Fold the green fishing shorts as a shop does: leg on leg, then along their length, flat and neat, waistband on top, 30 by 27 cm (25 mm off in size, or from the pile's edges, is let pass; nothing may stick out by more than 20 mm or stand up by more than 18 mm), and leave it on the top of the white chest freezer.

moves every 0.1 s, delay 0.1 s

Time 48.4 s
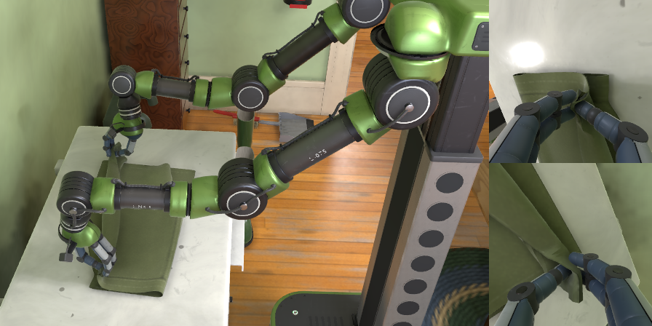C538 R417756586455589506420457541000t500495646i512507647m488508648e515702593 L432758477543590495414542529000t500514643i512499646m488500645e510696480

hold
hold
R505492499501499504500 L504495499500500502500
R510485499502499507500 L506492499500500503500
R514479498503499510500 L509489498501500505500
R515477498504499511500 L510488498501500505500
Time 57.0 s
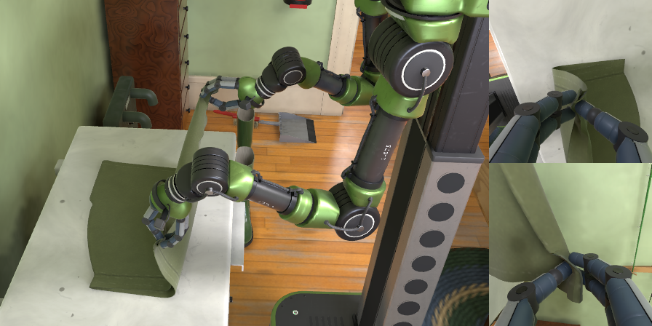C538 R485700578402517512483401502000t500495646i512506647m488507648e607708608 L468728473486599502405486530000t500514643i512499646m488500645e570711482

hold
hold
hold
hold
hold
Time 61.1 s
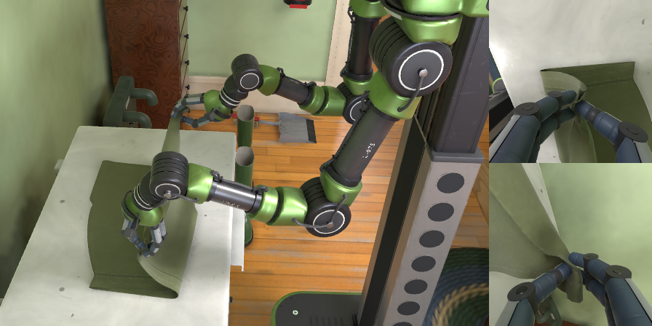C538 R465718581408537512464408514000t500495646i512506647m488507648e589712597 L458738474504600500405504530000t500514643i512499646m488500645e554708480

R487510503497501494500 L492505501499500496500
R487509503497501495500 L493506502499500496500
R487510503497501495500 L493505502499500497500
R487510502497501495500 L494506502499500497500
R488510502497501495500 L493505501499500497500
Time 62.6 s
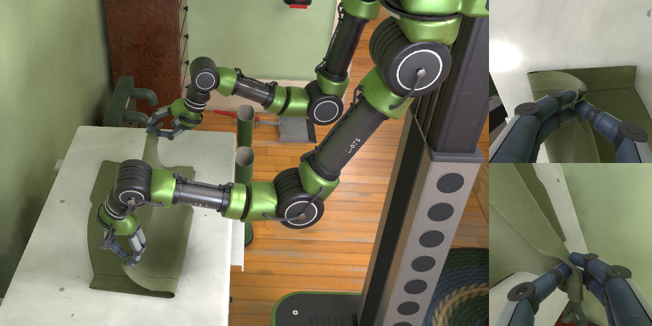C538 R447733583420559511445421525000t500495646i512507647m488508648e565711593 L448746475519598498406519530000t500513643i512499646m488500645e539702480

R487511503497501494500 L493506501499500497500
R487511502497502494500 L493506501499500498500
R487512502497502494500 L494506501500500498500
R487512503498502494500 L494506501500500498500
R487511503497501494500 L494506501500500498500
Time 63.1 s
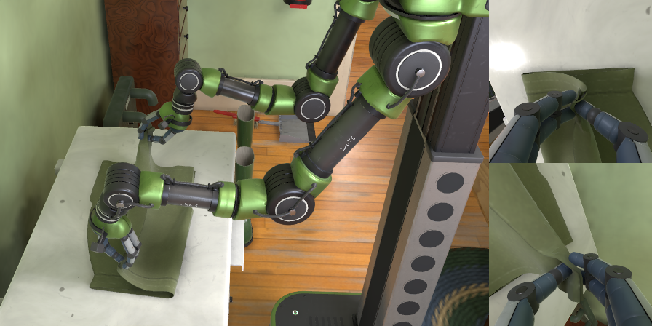C538 R441739584426566510438427530000t500495646i512507647m488508648e556709592 L444750476523597497407523530000t500513643i512499646m488500645e534699480

R487511503497501494500 L494506501499500497500
R487511503497501494500 L494506501
R487512502498502494500 L494506501499500497500
R487512502498502494500 L494506501
R487511502497502494500 L494505501500500498500
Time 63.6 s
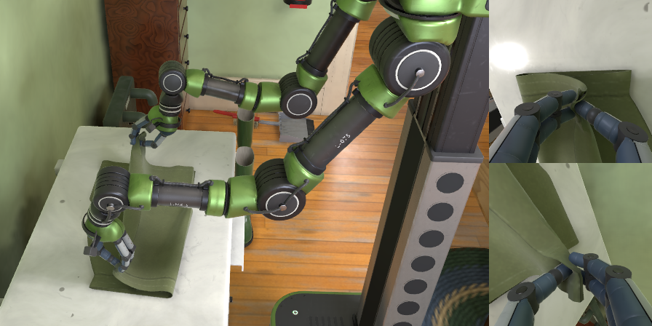C538 R435744584433573509433434533000t500495645i512507647m488508648e547705592 L441753476528596496408527529000t500513643i512499646m488500645e529696480

R487511503497502494500 L495506501500500498500
R488512503497502494500 L495506501500500498500
R488512503497502494500 L495506501499500498500
R488511502498502494500 L495506501499500498500
R488511502498502494500 L495505501
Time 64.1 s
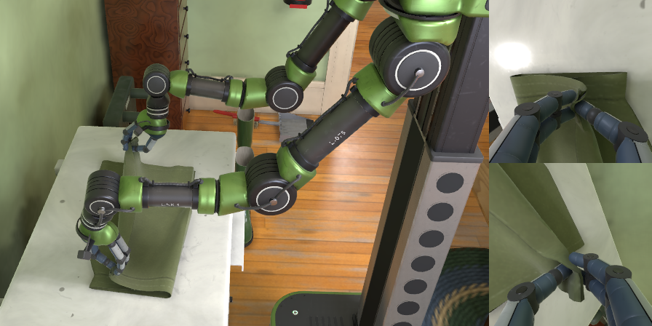C538 R429750585440580508428442538000t500495645i512507647m488508648e538701592 L439756476531595496409531529000t500513643i512499646m488500645e525692480

R489511502498502494500 L496505501500500499500
R489511502497502494500 L496505501500500499500
R489511502497502494500 L496505501
R489511503497502494500 L497505501500500499500
R489511503498502494500 L497505501
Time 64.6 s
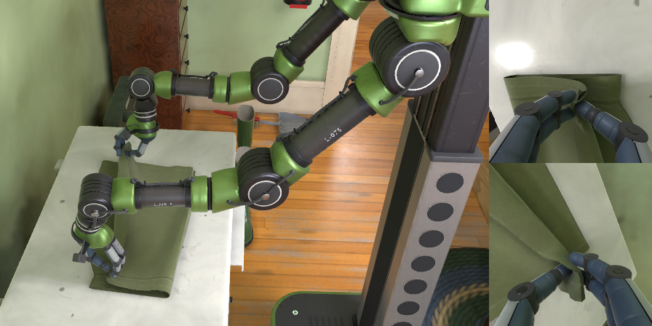C538 R424756585448585507424450542000t500495645i512507647m488508648e528695593 L436759477533594496410533529000t500513643i512499646m488500645e520689480

R490510503498502494500 L497505501500500499500
R494506502
R498502501499501498500
hold
hold
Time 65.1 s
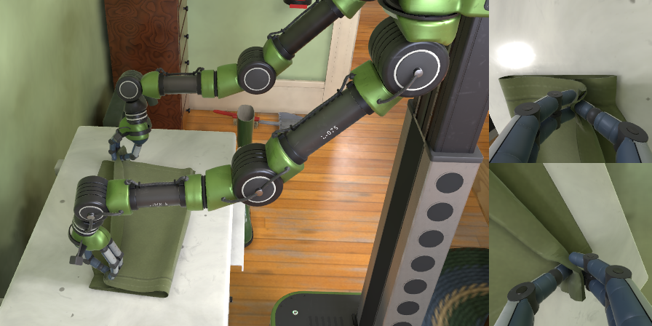C538 R420759586454588506422456544000t500495645i512507647m488508648e519688593 L435760477534594496411534529000t500513643i512499646m488500645e517686480

hold
hold
R500500500500500501500t500520488i500483491m500481490 L500499499t500485493i500513492m500511493
R499500501t500504495i500497496m500495495 L499499499500500502500t500496498i500498497m500497498
Rt500485500i500513499m500512499 Lt500508502i500483500m500482501
R499499501500500501500t500479500i500518499m500517499 L500499500500500503500t500513503i500477501m500476502
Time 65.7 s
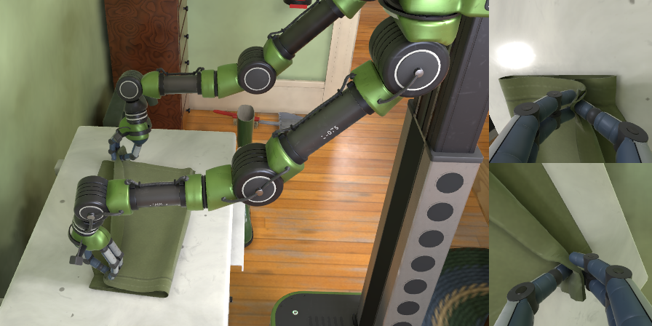C538 R420759586453588506422455544000t500495645i512507647m488508648e519688593 L435760477534594496410533529000t500513643i512498646m488499645e517686480

R500499500500500502500t500476501i500520500m500520500 L500499500500500503500t500515503i500477501m500476502
R500500500t500487500i500511500m500512500 L500499501500500503500t500509502i500487501m500487501
R500500500t500496500m500505500 Lt500503500i500495500
R499500500500500501500 L500499500500500502500
R499499500m500499500 L500500500500500503500
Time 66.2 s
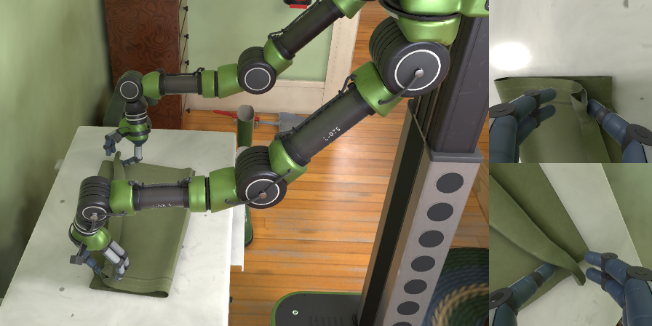C538 R419759586452587506423454544037t500472645i512526646m488526646e519688593 L434760477530595496409530529036t500527646i512474647m488474647e519688480

R499500500501500502500 L499500500
L500499500500500503500
R500500500 L499498500501500503500
R499499501500500501500 L500499500501500503500
R499499501500500502500 L500499500
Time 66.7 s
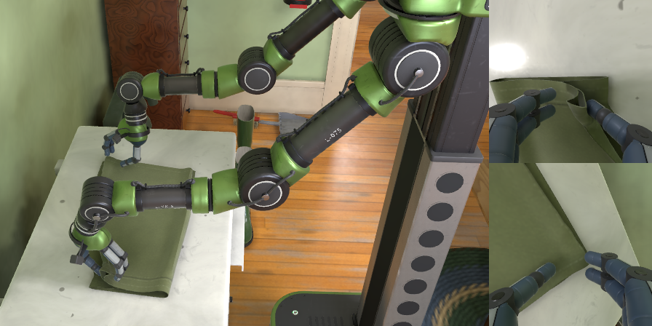C538 R419760586450586507424452544036t500473645i512526646m488526646e519688593 L433760477526596496408526529036t500527645i512474647m488474647e521690480

L500499501500500501500
hold
hold
L502499500
hold
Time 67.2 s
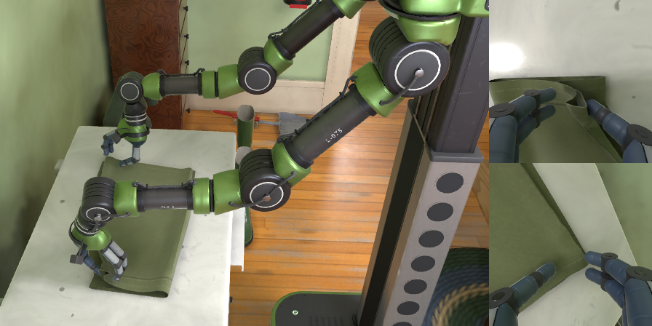C538 R418760586448585507425451544035t500473645i512526646m488526646e519688593 L433760477524597497408524529036t500527645i512474647m488474647e521690480

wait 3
R501498501 L501498501
hold
hold
R502492500501500501500 L498498501500500502500t500509500i500492500m500492500
R502485500501499503500 L494498502501500504500t500515500i500486500m500485500
R502480500502498504500 L492498502501500506500
R503480501502498504500 L492498502501500506500i500491500
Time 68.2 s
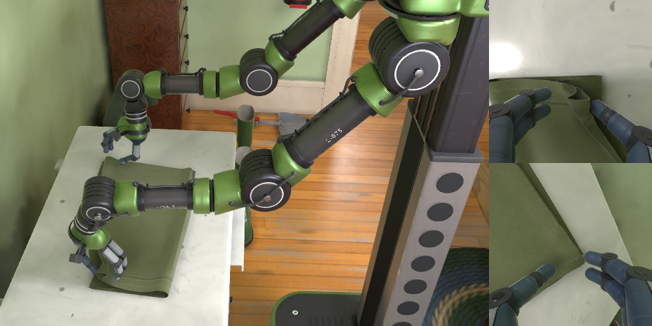C538 R418757587447584507425450543035t500473645i512526646m488525646e520689593 L431760477522598497407522530054t500536645i512466647m488465647e522690480

R503480501502498504500 L493498502501500506500
R503481501502498505500 L493498502501500505500
R502481501503498505500 L494497501501500505500
R503482502503498505500 L494497501501500506500
R504482502503498504500 L495497501501500506500
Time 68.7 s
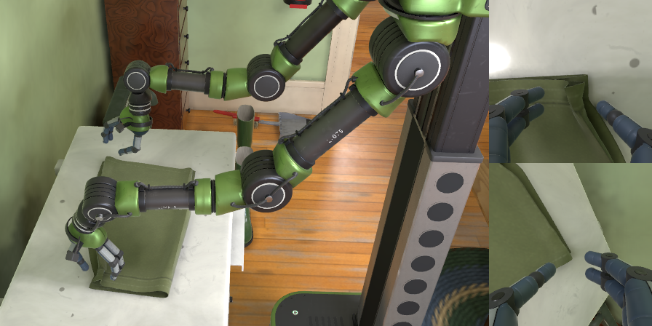C538 R418749587441580508428443539035t500473645i512526646m488525646e525693593 L427760478514599498406514530065t500541645i512460647m488460647e522691480

R504483502502498504500 L496497501501500506500
R504485502502498505500 L497495500501500505500
R504486502502498505500 L498495499501500505500
R505488502502498504500 L498491499500500505500
R505489502502498504500 L498487498500500505500
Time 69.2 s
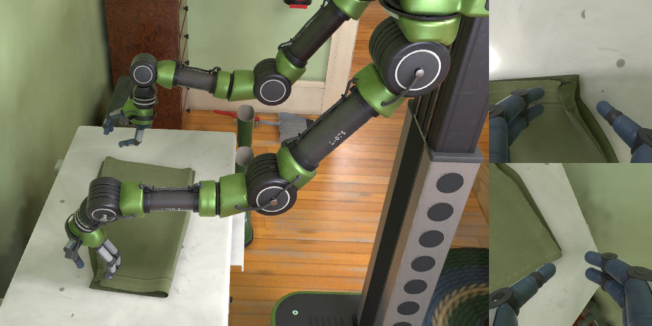C538 R419742588436576508431437535035t500473645i512526646m488525646e529696593 L425758478506600499405506530065t500541645i512460647m488460647e525693480

R505489502503498504500 L497483498500500504500
R506490502503498504500 L498481497501500504500
R508490503503498504500 L498480497501500504500
R510490503503498504500 L499480497501500504500
R512490503503498504500 L500481498501500504500
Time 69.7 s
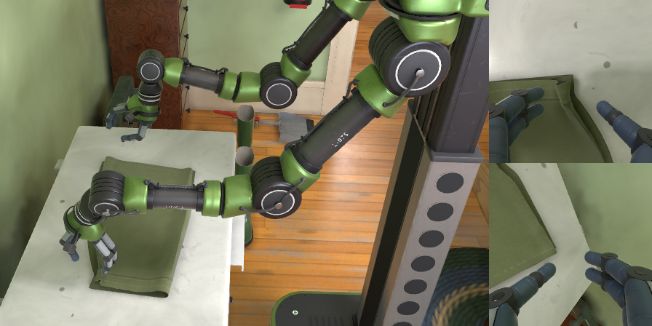C538 R422738589431572509433432531035t500473645i512526646m488525646e533699593 L424751477500600500405500530065t500541645i512460647m488460647e527694479

R514491504502497503500 L500484499501502503500
R515491504502497503500 L501488499501507503500
R516492505502498503500 L501491499501513502500
R518492504503498504500 L502492499501517501500
R519492504503498504500 L503492498502519501500
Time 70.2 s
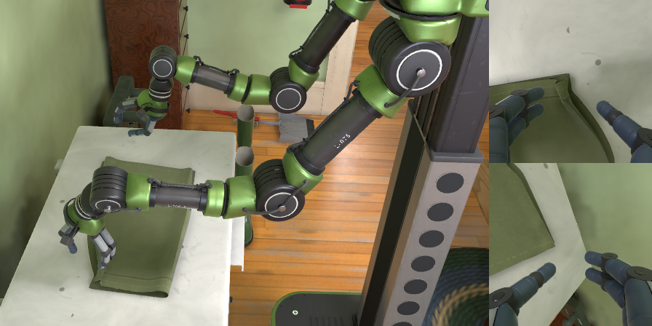C538 R427734591427568509436428526035t500473645i512526646m488525646e540702593 L423746476495600501408495539065t500541645i512460647m488460647e529695479

R521492505503498504500 L504492497502519501500
R522491505503498504500 L505493498502519501500
R524492506503498503500 L505493498502519501500
R525493506503498503500 L506494498502519501500
R527493506502498503500 L506494498502519501500
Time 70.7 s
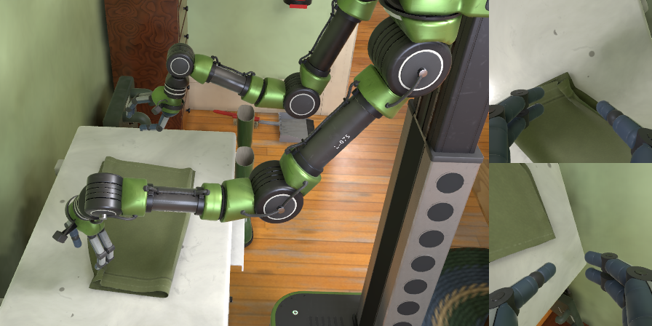C538 R436731593423564509439423521035t500473645i512526646m488525646e550707594 L425743475495600505423493563065t500541645i512460647m488460647e527694476

R528493506502498504500 L507494498502518500500
R529493506502498504500 L508494497502518500500
R530494507503498504500 L509494497502518501500
R531494507503498503500 L510495497502519501500
R532495507503498503500 L510495497501519501500
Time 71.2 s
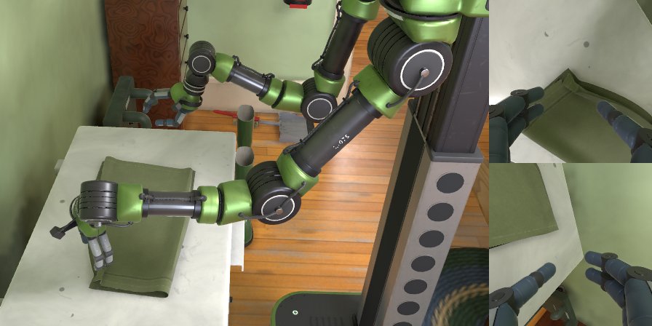C538 R448728596420559509443420516035t500473645i512526646m488525646e562710595 L428741474495599509443490581065t500541645i512460647m488460647e525692473

R533495507503498503500 L511495497501519500500
R535496507503498504500 L511495497502519501500
R536496508503498504500 L512496497502519501500
R537496508502498504500 L513496497502519501500
R537496508502498504500 L514497496501518500500
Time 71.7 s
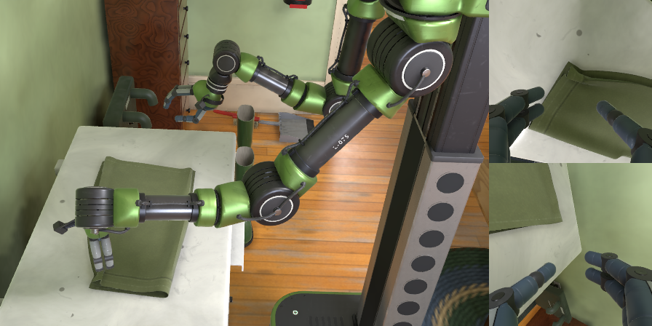C538 R462726599416554508447416511035t500473645i512526646m488525646e578712595 L432739473497599512468487594065t500541645i512460647m488460647e524691470

R538497508502498503500 L514497496501518500500
R539498509503498503500 L515498496502519500500
R540498509503498503500 L515498497502519501500
R541499509503498504500 L516498496502519501500
R539499508503498504500 L516498496501518501500
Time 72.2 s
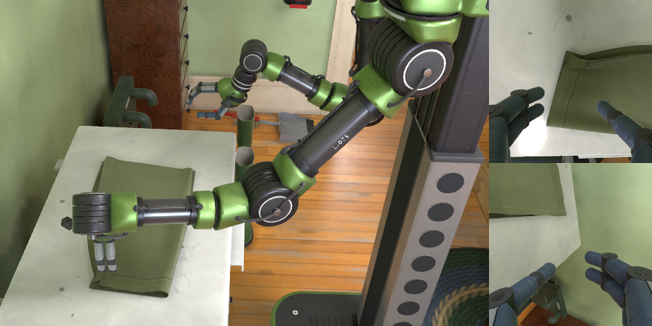C538 R478725604414550507450413506035t500473645i512526646m488525646e597711594 L438739472499599515495485599065t500541645i512460647m488460647e523689468

R529499506 L512498497501512500500
hold
hold
hold
hold
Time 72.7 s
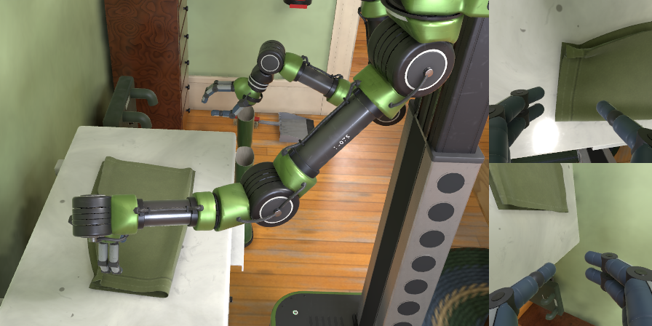C538 R487725606412547507453412504035t500473645i512526646m488525646e609708591 L442738471501599516509484598065t500541645i512460647m488460647e523689468

hold
hold
L502504499498500502500
L501509498496500503500
L500514497494500504500
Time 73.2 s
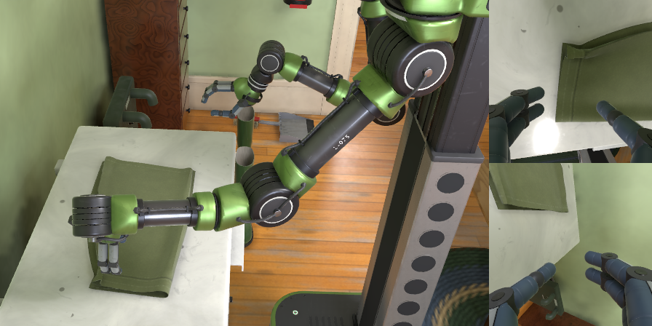C538 R487725606412547507453412504035t500473645i512526646m488525646e609708591 L441739470500599515509485598065t500541645i512460647m488460647e523689468

L500514497494500504500
L500514497494500505500
L501513497494499505500
L501513497494499505500
L501513497494499504500
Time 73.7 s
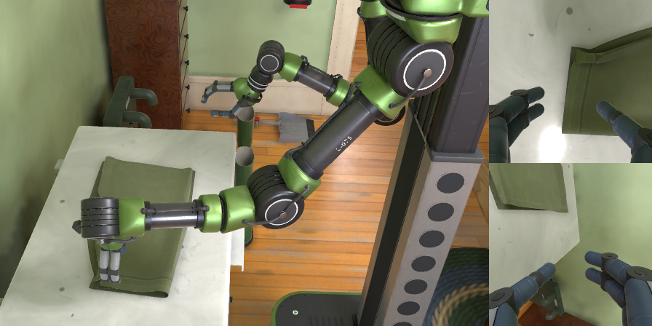C538 R486725606412547507453412504035t500473645i512526646m488525646e609708591 L441745469494600506509494599065t500541645i512460647m488460647e526692470

L500512498494500505500
L500512498493500505500
L500511498493499505500
L500510498494499504500
L501510498494499504500
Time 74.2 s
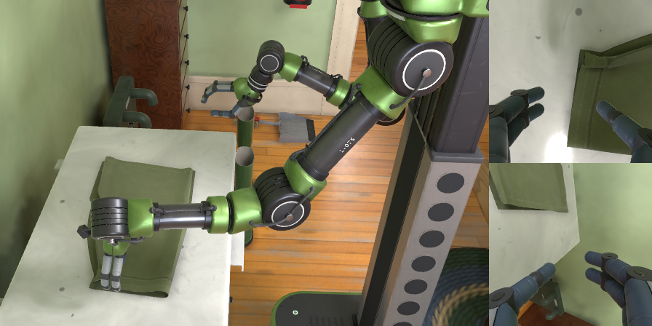C538 R487725606412547507453412504035t500473645i512526646m488525646e609708591 L440751467488599496508505600065t500541645i512460647m488460647e530695472

L501510499494500505500
L500510499494500505500
L500510499494500505500
L500510499494499504500
L500509499494499505500
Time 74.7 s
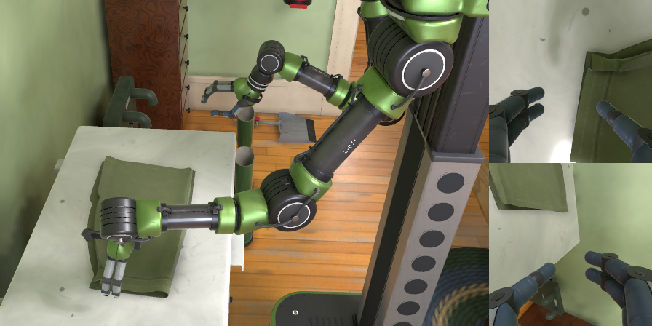C538 R487725606412547507453412504035t500473645i512526646m488525646e609708591 L440756466482598488507514599065t500541645i512460647m488460647e533698474

L499508499495499504500
L499509499
L496509500498500501500
L495509501
L492507502
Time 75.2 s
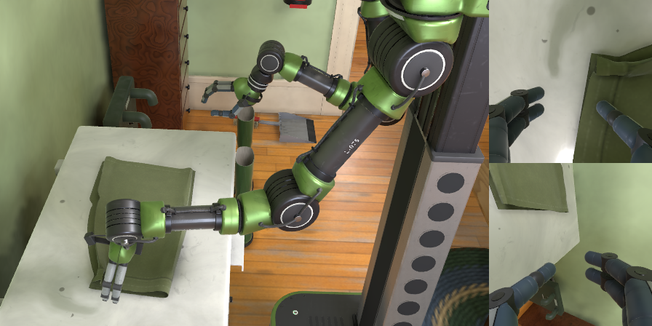C538 R487725606412547507453412504035t500473645i512526646m488525646e609708591 L439760466478596482505520598065t500541645i512460647m488460647e535699475

L492506502
L491504501
L491502501500500501500
L492500501
L492499502
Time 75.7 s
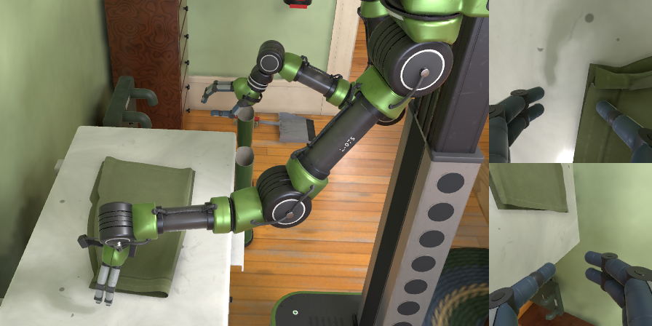C538 R487725606412547507453412504035t500473645i512526646m488525646e609708591 L435762466478596482506520598065t500541645i512460647m488460647e531697475

L491499502
L491499502
L492499502
L491498501
L492499501
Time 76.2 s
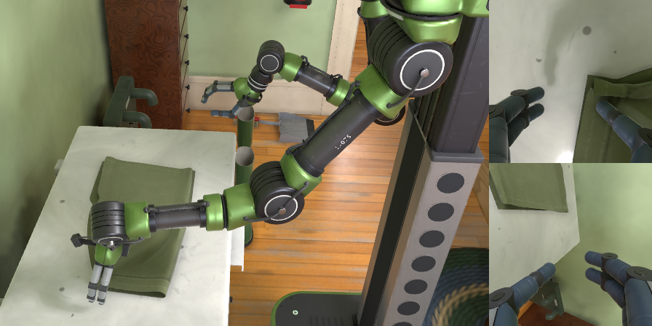C538 R487725606412547507453412504035t500473645i512526646m488525646e609708591 L431762467478596482506520598065t500541645i512460647m488460647e527694475

L492499501
L492499502
L493499502
L492498502t500500501
L493497502
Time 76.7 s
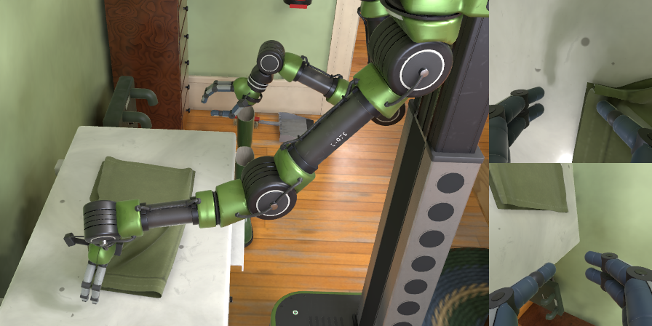C538 R487725606412547507453412504035t500473645i512526646m488525646e609708591 L427762467478596482505520598065t500542645i512460647m488460647e523691474

L493497502
L493497502
L492497501
L492498501
L491498501
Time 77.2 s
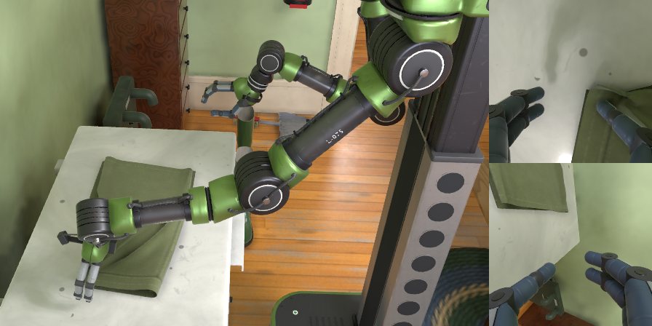C538 R487725606412547507453412504035t500473645i512526646m488525646e609708591 L423761468478596482506520598065t500542646i512460647m488460647e519687474

L492497502t500499499
L493497502
L495496501
L497495501
L498492500
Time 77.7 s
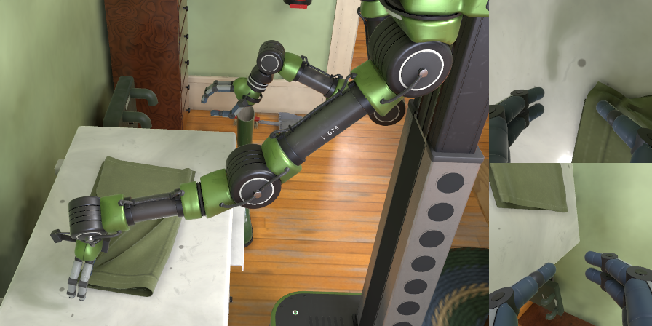C538 R487725606412547507453412504035t500473645i512526646m488525646e609708591 L420761468478596482506520598065t500541645i512460647m488460647e515683474

L499489500
L500486500
L501483500
L501482500
L501486500
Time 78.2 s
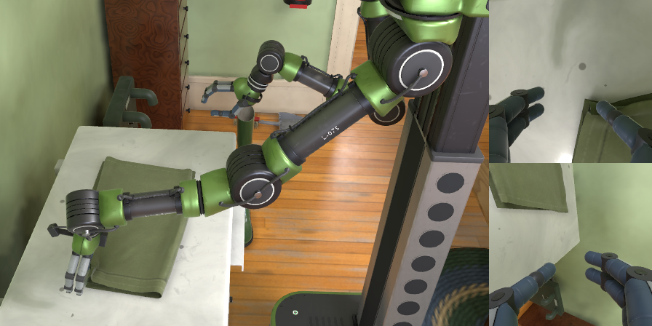C538 R487725606412547507453412504035t500473645i512526646m488525646e609708591 L419756468478596482505520598064t500541645i512460647m488460647e515683474

hold
hold
hold
L504501501499500499500
L508502501499500498500
L510503501498499497500
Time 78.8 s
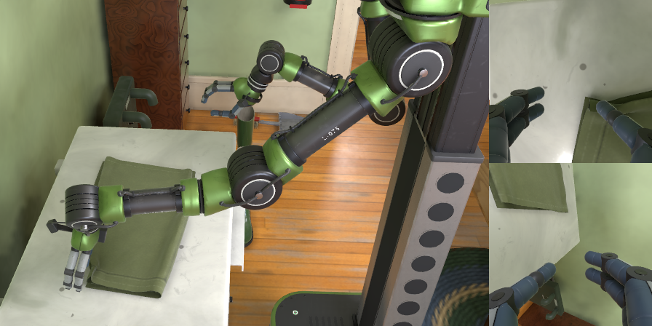C538 R486725606412547507453412504035t500473645i512526646m488525646e609708591 L420753468478596481506520598064t500541645i512460647m488460647e515684474

L510503500498499497500
L508503500498499497500
L506504500498500497500
L505504500498500497500
L503504500
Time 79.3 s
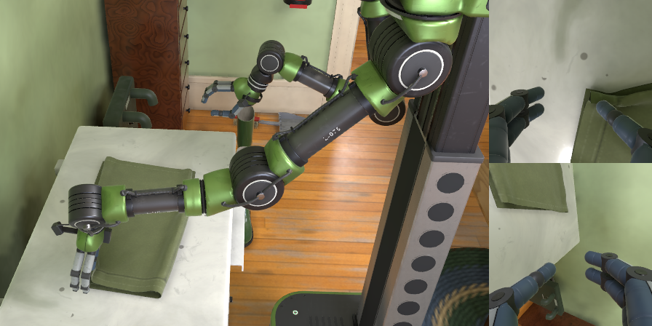C538 R487725606412547507453412504035t500473645i512526646m488525646e609708591 L423755468483596479506523597064t500541645i512460647m488460647e516685475

L503505500
L502506501
L502507501
L502507501
L502507500
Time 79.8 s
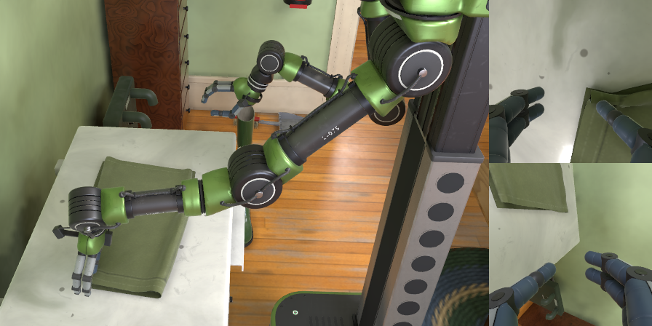C538 R487725606412547507453412504035t500473645i512526646m488525646e609708591 L423758468484596478506523597064t500541645i512460647m488460647e516684475

L501507500
L501505500
hold
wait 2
L501500500t500501501
L501502500
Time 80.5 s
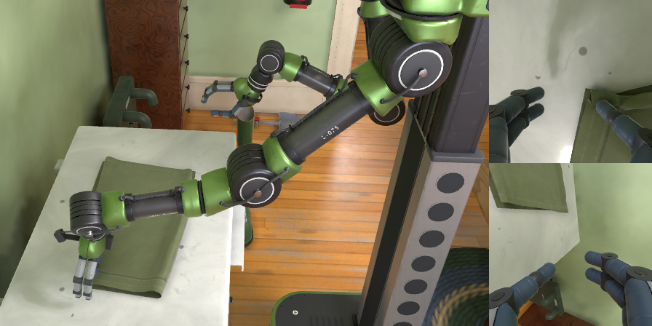C538 R487725606412547507453412504035t500473645i512526646m488525646e609708591 L424761468484596478506523597064t500541645i512460647m488460647e515683475

L501505500
L501506500
L501507500
L501506500
Lt500500499
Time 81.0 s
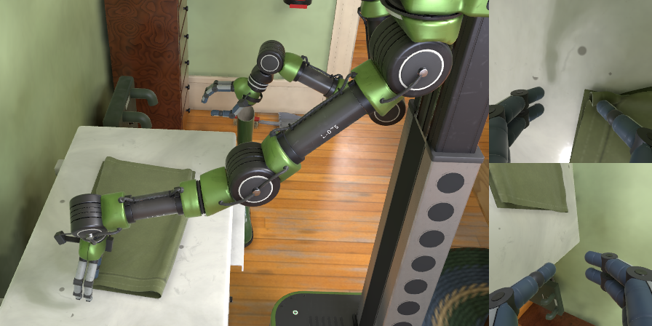C538 R487725606412547507453412504035t500473645i512526646m488525646e609708591 L423762469484596478506523597065t500542646i512460647m488460647e514683475

hold
hold
hold
L502504499t500501501
L502505499
hold
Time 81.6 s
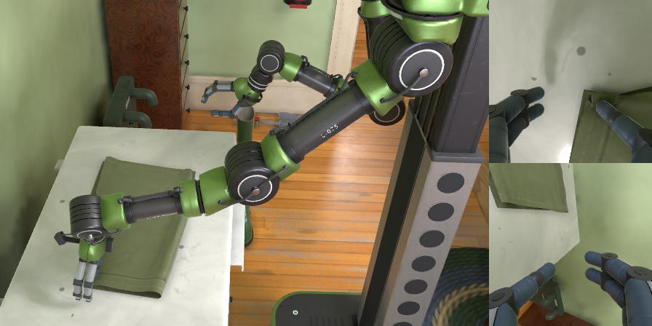C538 R487725606412547507453412504035t500473645i512526646m488525646e609708591 L423763469484596479506522597064t500541645i512460647m488460647e514682475

Lt500502501
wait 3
L502506499t500503501
hold
L502505499
hold
hold
